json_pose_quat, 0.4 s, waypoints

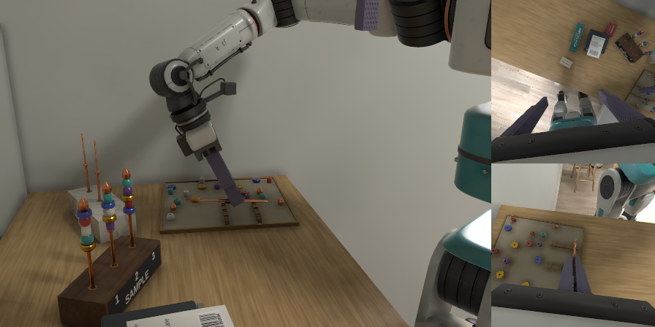R 218 -496 57, -36 24 -90, 54 84 1, 4. L 370 -51 403, 0 0 -100, 0 -100 0, 128. Base. Camera 770 158 416, -63 -71 -32, -75 66 0
{"right": {"position": [0.218, -0.496, 0.057], "rotation": [0.212, -0.273, -0.936, -0.067], "gripper": 0.004}, "left": {"position": [0.370, -0.051, 0.403], "rotation": [0.000, 1.000, 0.001, 0.000], "gripper": 0.128}, "base": [0.000, 0.000, 0.000]}

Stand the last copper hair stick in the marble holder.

{"right": {"position": [0.262, -0.527, 0.131], "rotation": [-0.026, -0.236, -0.971, -0.023], "gripper": 0.000}, "left": {"position": [0.369, -0.051, 0.403]}}
